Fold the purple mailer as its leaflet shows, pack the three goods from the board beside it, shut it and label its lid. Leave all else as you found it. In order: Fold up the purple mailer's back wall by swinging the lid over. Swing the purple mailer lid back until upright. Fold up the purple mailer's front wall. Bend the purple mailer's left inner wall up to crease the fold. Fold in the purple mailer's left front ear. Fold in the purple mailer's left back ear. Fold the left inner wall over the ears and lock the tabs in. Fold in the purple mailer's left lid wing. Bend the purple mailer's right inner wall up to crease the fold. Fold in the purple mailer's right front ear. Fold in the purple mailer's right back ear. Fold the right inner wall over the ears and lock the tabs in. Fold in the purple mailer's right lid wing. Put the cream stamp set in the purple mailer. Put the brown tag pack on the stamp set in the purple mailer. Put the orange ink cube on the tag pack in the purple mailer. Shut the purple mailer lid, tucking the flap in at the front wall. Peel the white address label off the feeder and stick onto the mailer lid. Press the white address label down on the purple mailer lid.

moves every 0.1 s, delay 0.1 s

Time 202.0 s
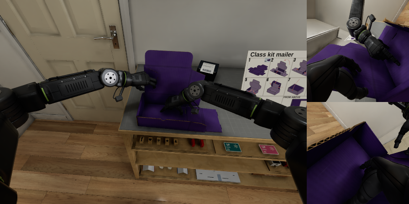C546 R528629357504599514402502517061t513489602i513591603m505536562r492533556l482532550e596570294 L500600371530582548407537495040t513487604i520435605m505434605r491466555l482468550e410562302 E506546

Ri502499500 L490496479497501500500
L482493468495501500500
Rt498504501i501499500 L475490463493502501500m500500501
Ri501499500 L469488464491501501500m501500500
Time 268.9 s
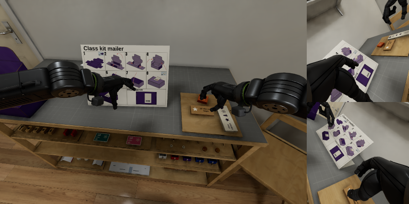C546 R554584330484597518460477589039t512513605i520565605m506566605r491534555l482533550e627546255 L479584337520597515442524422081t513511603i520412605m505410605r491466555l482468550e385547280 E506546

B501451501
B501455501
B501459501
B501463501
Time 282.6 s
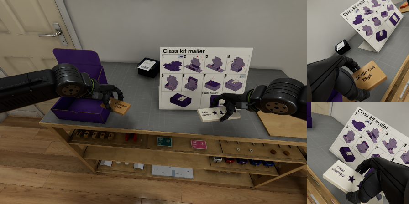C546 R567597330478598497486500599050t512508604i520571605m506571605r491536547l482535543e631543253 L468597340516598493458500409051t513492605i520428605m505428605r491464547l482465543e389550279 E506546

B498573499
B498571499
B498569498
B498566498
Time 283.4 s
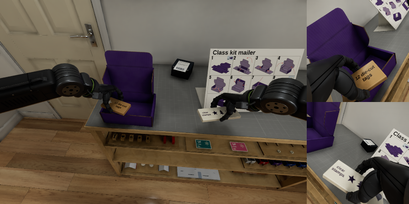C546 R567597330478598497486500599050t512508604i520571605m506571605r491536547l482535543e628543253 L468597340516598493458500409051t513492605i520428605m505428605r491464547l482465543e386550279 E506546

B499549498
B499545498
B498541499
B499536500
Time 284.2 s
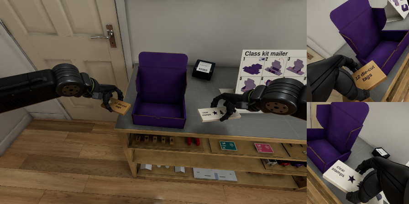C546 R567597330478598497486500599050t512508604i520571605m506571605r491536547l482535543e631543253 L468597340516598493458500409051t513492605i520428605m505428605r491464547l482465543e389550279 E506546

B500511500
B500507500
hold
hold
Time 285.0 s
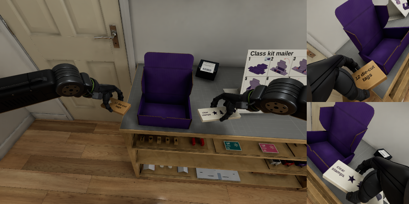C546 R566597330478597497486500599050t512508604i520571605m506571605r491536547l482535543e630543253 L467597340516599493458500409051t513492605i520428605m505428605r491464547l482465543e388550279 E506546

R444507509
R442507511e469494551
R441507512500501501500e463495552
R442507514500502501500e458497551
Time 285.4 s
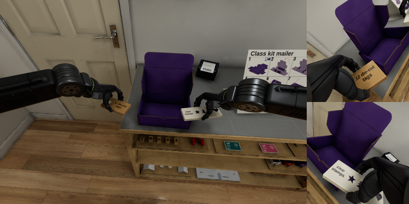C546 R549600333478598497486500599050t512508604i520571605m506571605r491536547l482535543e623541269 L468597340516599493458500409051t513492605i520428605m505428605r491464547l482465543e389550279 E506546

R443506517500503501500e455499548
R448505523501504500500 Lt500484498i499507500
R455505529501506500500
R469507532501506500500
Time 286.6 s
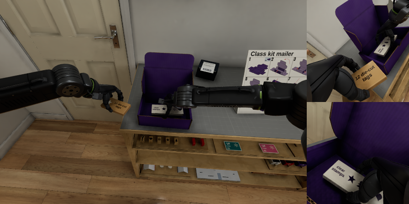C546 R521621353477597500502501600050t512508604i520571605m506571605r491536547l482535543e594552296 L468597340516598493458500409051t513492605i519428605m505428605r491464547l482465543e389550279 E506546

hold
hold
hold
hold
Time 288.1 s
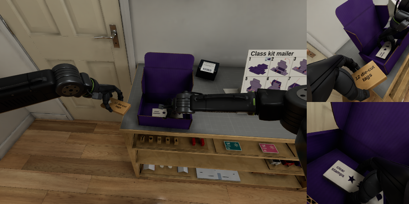C546 R522627354478597501503500600053t512506604i520572605m506572605r491536547l482535543e593556296 L468597340516598493458500409051t513492605i519428605m505428605r491464547l482465543e389550279 E506546

Rt500498500i500503500m500502500
Rt500494500i500506500m500505500r500499501l500500501
Rt500494500m500506500r500499504l501498502
Rr500499503l500498504
Rr500498503l500499503
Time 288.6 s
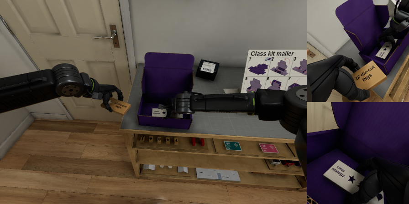C546 R522627354478597500503500600065t512500604i520578605m506578605r491535550l482534544e593556296 L468597340516598493458500409051t513492605i519428605m505428605r491464547l482465543e389550279 E506546

R501497499i500501500r500498503
R501484499l500500501
R501468499501499500500r500500502l500500501
R501451498500498500500l501500501e507468496
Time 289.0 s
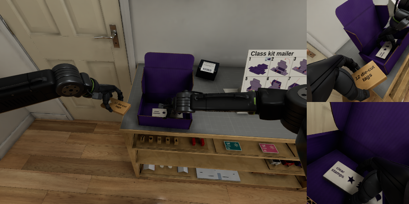C546 R522624354477597501503500600067t512499604i520579605m506579605r492533553l482533547e594555296 L468597340516598493458500409051t513492605i519428605m505428605r491464547l482465543e389550279 E506546

R500443496500496500500r500500501l501500501
R499448490500494500500r500500501l500500501
R500460482500493500500l500500501 L503499499
R505474473500493500500r500501501l500500501 L516501498
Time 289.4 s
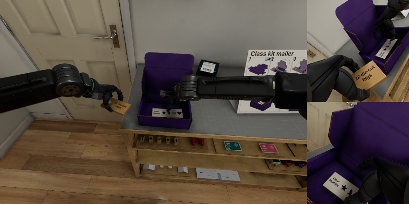C546 R522607352478597500499500600067t512499604i520579605m506579605r492533554l482533548e596545294 L468597340516598493458500409051t513492605i519428605m505428605r491464547l482465543e389550279 E506546

R513483467500493500500l500500501 L532503498
R529489465500493500500e533491474 L547506497
R544493466500492499500l501500501e542492464 L556507498
R558493469500492496500 L559507498500499500500
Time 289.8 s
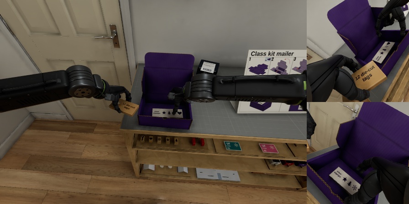C546 R527601342478598499490499600067t512499604i520579605m506579605r492534555l482533549e605541289 L478599340516598493458500409051t513492605i519428605m505428605r491464547l482465543e393551285 E506546

R566492473500491494500 L560506499
R571490476501491492500 L560506501500498500500e547503540
R572490480501491491500 L559506504501498500500t499485498i500507500e550503537
R566491483501492491500 L556506510501496500500e553502534
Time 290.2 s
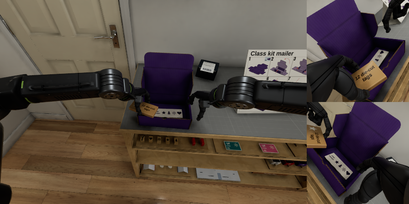C546 R549598333485599498480499598067t512499604i520579605m506579605r492534555l482533550e620539272 L498601340516598492459499409051t513492605i519428605m505428605r491464547l482465543e407552299 E506546

R555492486501493492500 L552506516501495500500
R535495491500495495500 L540506523500494499500
R517497495 L528508527500494499500
L514514526501494499500
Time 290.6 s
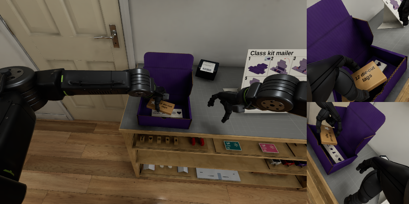C546 R566596329492600498473499596067t512499604i520579605m506579605r492534555l482533550e629540256 L515603346516599493465499406051t511492604i520429605m505428605r491464547l482465543e424553310 E506546

L505522522501493500500
L500534514501493500500t502484498
L498543507501494500500e509522501
L499542502
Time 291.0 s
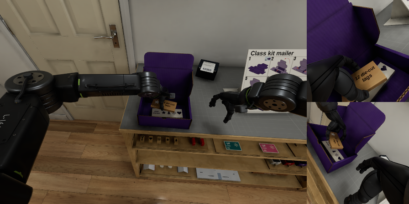C546 R567596329493600498472500596067t512499604i520579605m506579605r492534555l482533550e630540254 L518612353516599495472500404051t512492604i520429605m505428605r491464547l482465543e431557312 E506546

L499535500
L499521499500499500500
hold
hold
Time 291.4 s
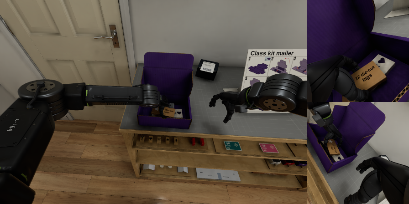C546 R567596329493600498472500596067t512499604i520579605m506579605r492534555l482533550e630540254 L518623354516599496474500403051t512492604i520428605m505428605r491464547l482465543e433564312 E506546

hold
hold
hold
L498500500
R498499500
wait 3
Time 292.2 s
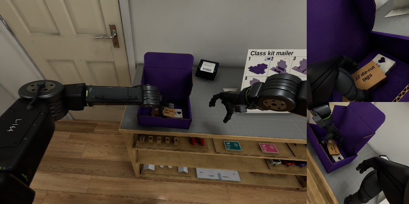C546 R567596329493600498472500596067t512499604i520579605m506579605r492534555l482533550e629540255 L517623354516599496474500403051t513492604i520428605m506428605r491464547l482465543e433564312 E506546

Lt501488499i499505500m500507499
Lt500496500i500502500m500502500
Lt500501500i500499500m500499500
Lt500501500i500499500m500499500
Lt500501500i500498500m500498500
Lt500502500i500497500m500498500
Lt500506500i500495500m500495500r500501501l500500501
Lt500507500i500495500m500495500r500502503l501502502
Lt500505500i500497500r500501505l500501503
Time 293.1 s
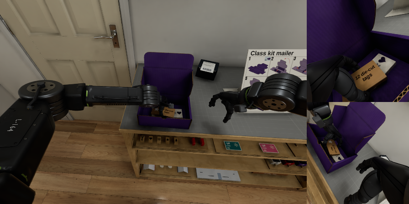C546 R567596329493600498472500596067t512499604i520579605m506579605r492534555l482533550e629540255 L517623354516599495474500403059t513496604i520424605m506424605r491464547l482465543e433564312 E506546

Lt500502500
L499497499r500500502l500500505
L499485499r500500502
L499471499500501500500l501501503
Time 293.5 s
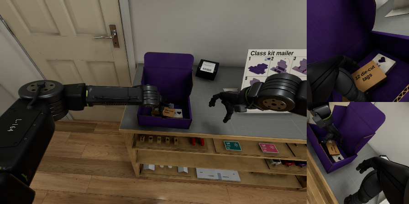C546 R567596329493600498472500596067t512499604i520579605m506579605r492534555l482533550e629540255 L517623354516599495474500403067t513501604i520421605m506421605r491466552l482467547e433564312 E506546

L499458499500502500500t500499500r500500502e495478501
L499452497500504500500r500500502e495472501
L498457491500505500500
L496466484500507500500
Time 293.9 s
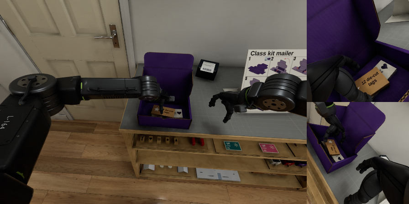C546 R567596329493600498472500596067t512499604i520579605m506579605r492534555l482533550e629540255 L517612354516599495473500404067t513500604i520421605m506421605r491466554l482467550e431558312 E506546

L491477476500507500500
L483485472500507499500
L470489471500507499500
L457490473501507500500
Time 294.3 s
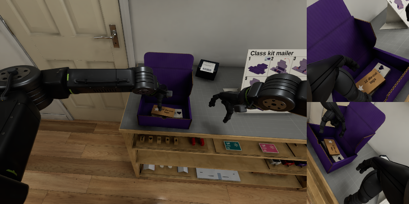C546 R567596329493600498472500596067t512499604i520579605m506579605r492534555l482533550e629540255 L515602347516599494465500406067t513500604i520421605m506421605r491466555l482468550e425552310 E506546

L445486476505509500500e443493467
L438479478509511499500e437492456
L436473479513512499500e435489446
L437469480515513499500
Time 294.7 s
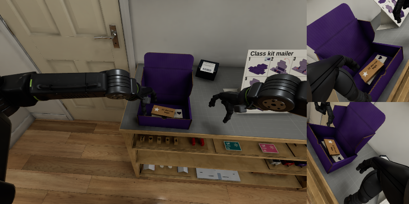C546 R567596329493600498472500596067t512499604i520579605m506579605r492534555l482533550e630541255 L499598339516599498456505410067t513500604i520421605m506421605r491466555l482468550e408551300 E506546

L445471483515512499500
R500499499 L456474487513510499500
L472483492
L486491496504503500500
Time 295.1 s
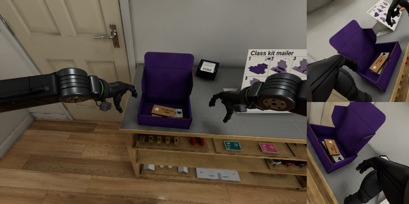C546 R567595329493600498472500596067t512499604i520579605m506579605r492534555l482533550e630540255 L482588334518598511445519419067t513500604i520421605m506421605r491466555l482468550e389549280 E506546

hold
hold
hold
hold
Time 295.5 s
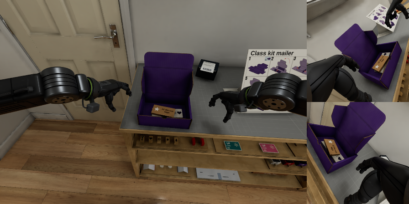C546 R567595329493600498472500596067t512499604i520579605m506579605r492534555l482533550e630540255 L477585333519597515442524422067t513500604i520421605m506421605r491466555l482468550e387549275 E506546

hold
hold
L501500499
hold
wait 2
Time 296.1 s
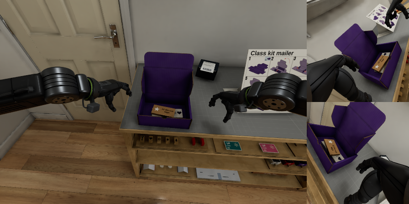C546 R567595329493600498472500596067t512499604i520579605m506579605r492534555l482533550e630540255 L477585333519597515442524422067t513500604i520421605m506421605r491466555l482468550e387549276 E506546

hold
B500497500
B501490500
B501482500
B501475500
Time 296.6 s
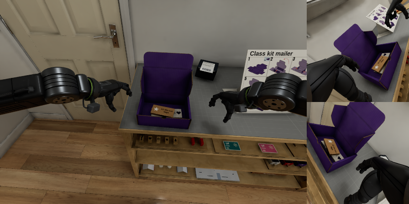C546 R567595329493600498472500596067t512499604i520579605m506579605r492534555l482533550e630540255 L477585333519597515442524422067t513500604i520421605m506421605r491466555l482468550e387549276 E506546

B502468500
B503461500
B503454500
B502449500
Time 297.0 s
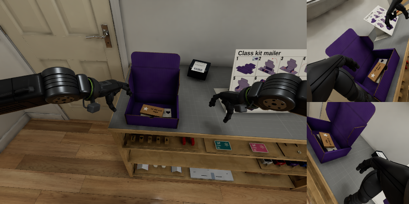C546 R567595329493600498472500596067t512499604i520579605m506579605r492534555l482533550e628540255 L477585333519597515442524422067t513500604i520421605m506421605r491466555l482468550e385549276 E506546

B503444500
B503439500
B504435500
L501499499 B504432500
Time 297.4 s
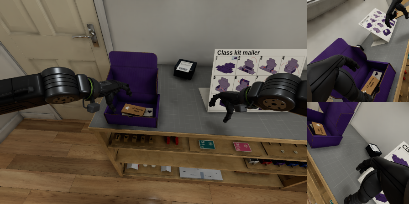C546 R567595329493600498472500596067t512499604i520579605m506579605r492534555l482533550e627540255 L477585333519597515442524422067t513500604i520421605m506421605r491466555l482468550e384549276 E506546

B504429500
B504427500
B504426500
B504426500
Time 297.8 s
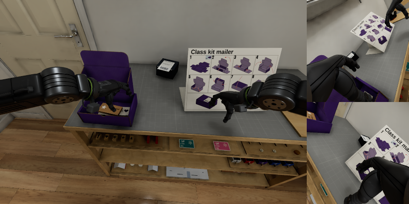C546 R567595329493600498472500596067t512499604i520579605m506579605r492534555l482533550e630540255 L477585333519597515442524422067t513500604i520421605m506421605r491466555l482468550e387549276 E506546

B504427500
B504428500
B504430500
B504433500
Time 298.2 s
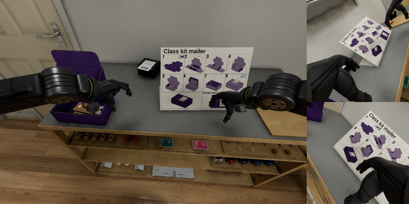C546 R567595329493600498472500596067t512499604i520579605m506579605r492534555l482533550e626540255 L477585333519597515442524422067t513500604i520421605m506421605r491466555l482468550e383549276 E506546

B504436500
B504440500
B503445500
B503451500
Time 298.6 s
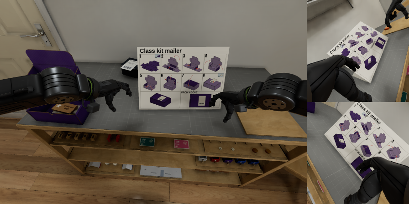C546 R567595329493600498472500596067t512499604i520579605m506579605r492534555l482533550e626540255 L477585333519597515442524422067t513500604i520421605m506421605r491466555l482468550e383549276 E506546

B502457500
B502463500
B502470500
B502477500
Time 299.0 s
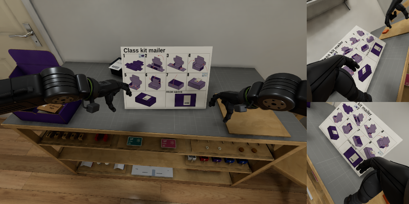C546 R567595329493600498472500596067t512499604i520579605m506579605r492534555l482533550e627540255 L476585333519597515442524422067t513500604i520421605m506421605r491466555l482468550e384549276 E506546

B501484500
B500492500
hold
hold
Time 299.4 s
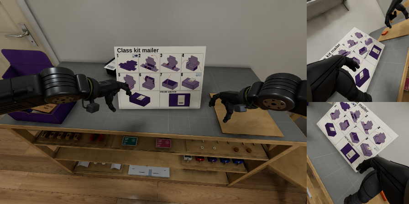C546 R566596329493600498472500596067t512499604i520579605m506579605r492534555l482533550e629540255 L476585333519597515442523422067t513500604i520421605m506421605r491466555l482468550e386549275 E506546

hold
hold
hold
hold
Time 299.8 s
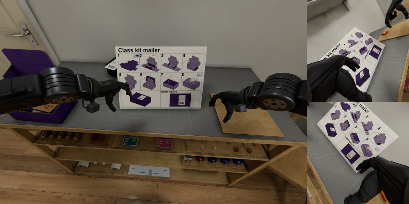C546 R567595329493600498472500596067t512499604i520579605m506579605r492534555l482533550e630540255 L477585333519597515442524422067t513500604i520421605m506421605r491466555l482468550e387549276 E506546

hold
hold
R509499508500504500500t500501500
R521498519500508500500
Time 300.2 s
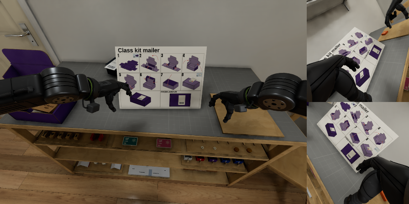C546 R567595329493600498472500596067t512499604i520579605m506579605r492534555l482533550e630540255 L477585333519597515442524422067t513500604i520421605m506421605r491466555l482468550e387549276 E506546

R535498531500514500500
R544498540500518500500
R549499545500521500500
R552500548501522499500e491497519
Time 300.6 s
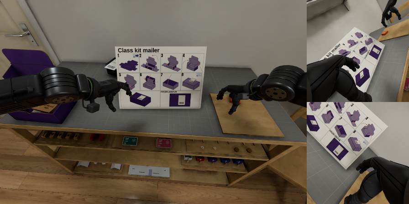C546 R576595338492600498485501599066t512500604i520579605m506579605r492534555l482533550e629541257 L477585333519597515442524422067t513500604i520421605m506421605r491466555l482468550e387549276 E506546

R552502548501522499500e489496522
R553503548501522499500
R552506548501521499500
R552510547501521499500
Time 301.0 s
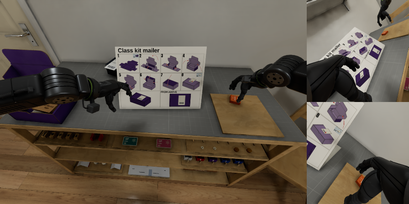C546 R596596357492600500513501599066t512500604i520579605m506579605r492534555l482533550e626540263 L477585333519597515442524422067t513500604i520421605m506421605r491466555l482468550e387549276 E506546

R548517544501520499500
R543522539501518499500
R531527529501514499500
R520527518501509499500e484513520
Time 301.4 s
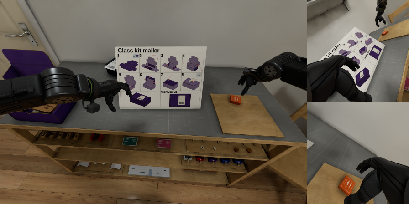C546 R612602372493600502535501594066t512500604i520579605m506579605r492534555l482533550e619543274 L477585333519597515442524422067t513500604i520421605m506421605r491466555l482468550e387549275 E506546

R510520508
hold
hold
hold
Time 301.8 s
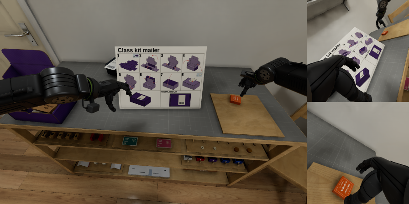C546 R616608375493600502540500592066t512500604i520579605m506579605r492534555l482533550e616546279 L477585333519597515442524422067t513500604i520421605m506421605r491466555l482468550e387549275 E506546

hold
R499511500500499500500
R498522501500498500500
R498532501500497500500
R499534501
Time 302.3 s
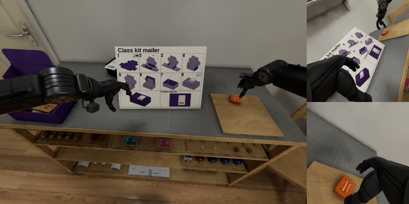C546 R616611375493600502539500592066t512500604i520579605m506579605r492534555l482533550e615548280 L477585333519597515442524422067t513500604i520421605m506421605r491466555l482468550e387549275 E506546

R499531500501498500500
R499526499
R499516499
R500508499
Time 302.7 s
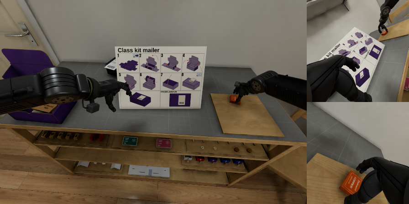C546 R615622376493600503537500593066t512500604i520579605m506579605r492534555l482533550e613554281 L477585333519597515442524422067t513500604i520421605m506421605r491466555l482468550e387549275 E506546

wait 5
R500499498
hold
hold
R500499498
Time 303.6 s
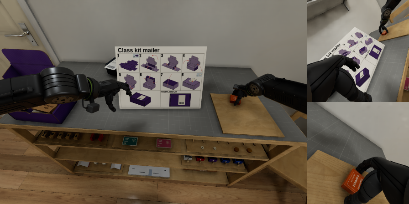C546 R615625376493600503537500593066t512500604i520579605m506579605r492534555l482533550e613555282 L477585333519597515442524422067t513500604i520421605m506421605r491466555l482468550e387549275 E506546

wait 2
Rt500503500i500497500m500497500
Rt500509500i500492500m500491500
Rt500512500i500488500m500488500
Rt500512500i500488500m500488500
Rt500503500i500495500m500495500
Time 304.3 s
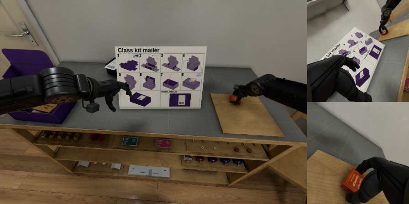C546 R615625376493600503537500593050t512508604i520571605m506571605r492534555l482533550e613555282 L477585333519597515442524422067t513500604i520421605m506421605r491466555l482468550e387549275 E506546

Rt501506500i499500500m499499500
Rt501513499i499498500m499497499r500500497l500500498
Rt501516498i499495499m500495498
Rl500500498
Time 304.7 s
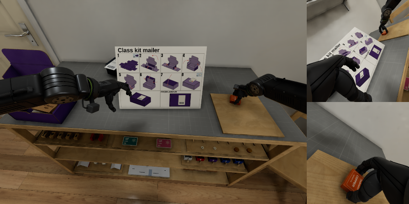C546 R615625376493600503537500593046t513510605i519569606m505569606r492534555l482533549e613555282 L477585333519597515442524422067t513500604i520421605m506421605r491466555l482468550e387549275 E506546

Rt501515498i500491499m500491498r500500498l501500498
R500497499r500500498
R499488498t500515498r500500498l500500498
R497477497500499500500r500500498l500500498e503486497 Le501499501
